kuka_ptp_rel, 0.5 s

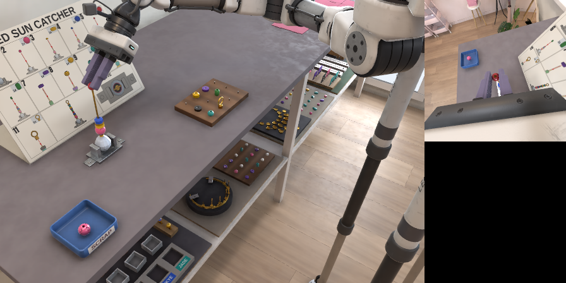R joints 65 80 -82 97 -71 59 -38, 823 -5 209, 33 67 -67, 89 -45 0, 16. Torso joints 663. Camera 448 711 696, 10 -75 -65, -99 -16 3

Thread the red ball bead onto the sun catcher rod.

PTP_REL {A1 0.26, A2 -1.95, A3 -1.79, A4 -0.15, A5 -1.42, A6 -1.22, A7 -1.28}
GRIP(0.0)
